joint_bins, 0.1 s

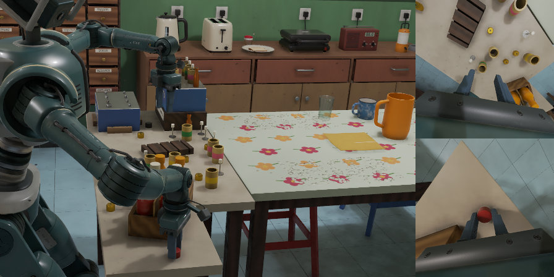R joints 65 54 -97 110 -114 70 -90, 377 -227 17, 0 1 -100, -47 -88 -1, 29. L joints 101 70 -99 108 -86 91 70, 419 343 232, -1 1 -100, 52 -85 -1, 44. Torso joints 405. Base. Camera 157 -1558 838, 20 91 -35, 98 -20 5

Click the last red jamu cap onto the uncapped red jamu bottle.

130 130 129 131 130 131 128 1 128 128 128 128 128 128 128 103 128 128 128 128
